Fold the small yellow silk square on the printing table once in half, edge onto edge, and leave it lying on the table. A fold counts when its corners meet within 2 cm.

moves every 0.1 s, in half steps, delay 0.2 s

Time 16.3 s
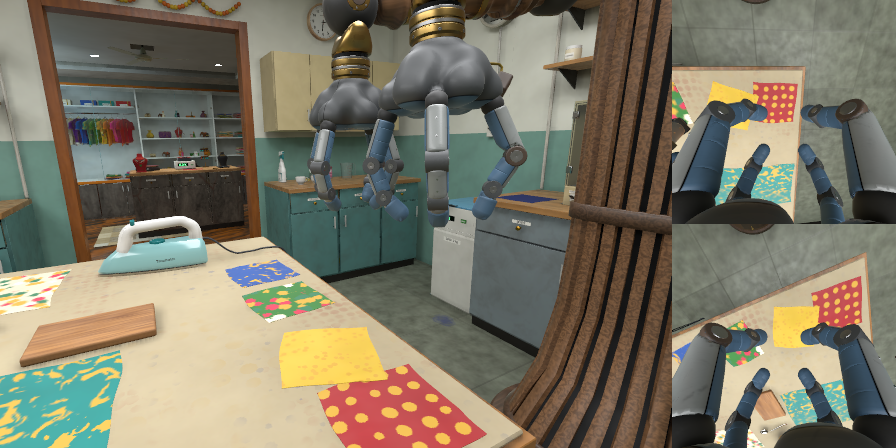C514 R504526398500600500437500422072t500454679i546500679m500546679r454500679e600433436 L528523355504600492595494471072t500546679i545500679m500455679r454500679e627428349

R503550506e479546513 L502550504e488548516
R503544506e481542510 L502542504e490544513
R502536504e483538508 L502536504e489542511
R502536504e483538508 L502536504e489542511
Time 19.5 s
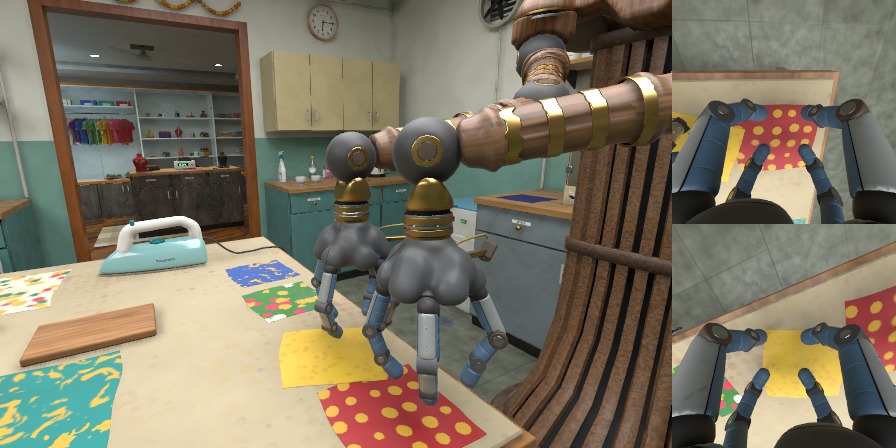C514 R504580398500600500437500422072t500454679i546500679m500546679r454500679e600488436 L528576355504600492595494471072t500546679i545500679m500455679r454500679e627483350

hold
R500502502
R496508499
R489516493500502502500
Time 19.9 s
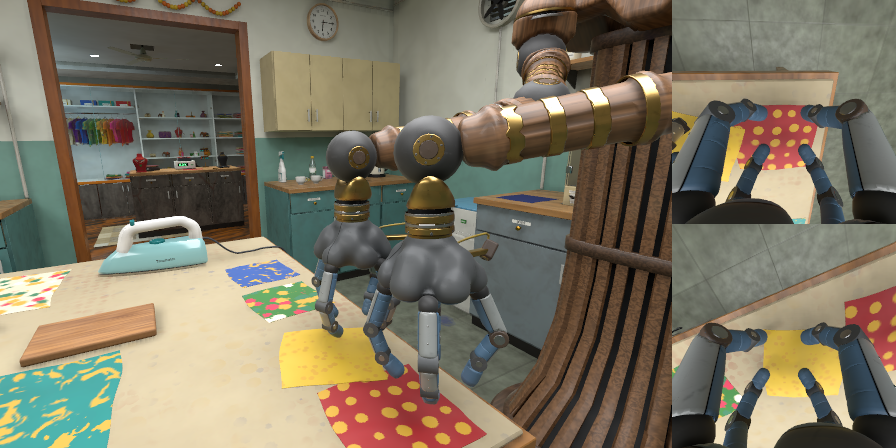C514 R504579398500600500437500422072t500454679i546500679m500546679r454500679e600488436 L528576355504600492595494471072t500546679i545500679m500455679r454500679e627483349

R487520494
R491520495
R498516500
R502508502
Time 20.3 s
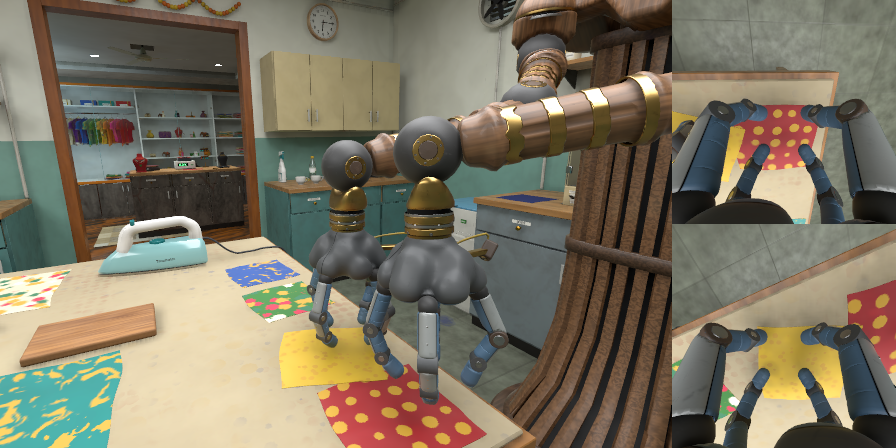C514 R501583396500600501437500423072t500454679i546500679m500546679r454500679e595488439 L528576355504600492595494471072t500546679i545500679m500455679r454500679e627483349

hold
hold
hold
hold
